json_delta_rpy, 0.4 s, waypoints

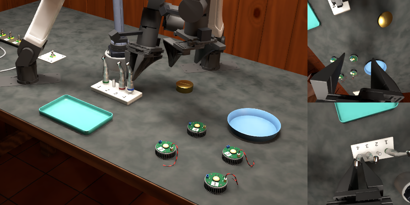R 228 -7 73, 17 -21 -96, -77 -64 0, 17. L 326 114 156, 5 -3 -100, -23 97 -4, 75. Camera 1350 -233 644, -84 22 -50, 23 97 4

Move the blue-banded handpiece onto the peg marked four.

{"right": {"position": {"x": -0.1, "y": 0.0, "z": -1.4}, "rotation": {"roll": 0.0, "pitch": -0.1, "yaw": -0.1}, "grip": 0.18}, "left": {"position": {"x": 15.7, "y": 24.6, "z": -0.6}, "rotation": {"roll": 0.0, "pitch": -0.1, "yaw": 4.9}}}
